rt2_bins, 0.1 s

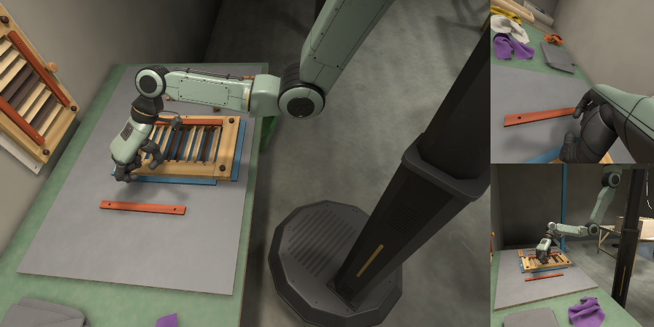R 442 428 97, -3 5 -100, 8 100 5, 18, tips 22 31 129, 23 82 130, 8 52 89, -13 48 79. Base. Camera -122 488 746, 48 -34 -81, -68 -72 -10

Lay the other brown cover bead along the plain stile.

0 124 135 128 128 126 151 215 128 128 128 128 128 128 128 128 128 128 128 128 128 128 128
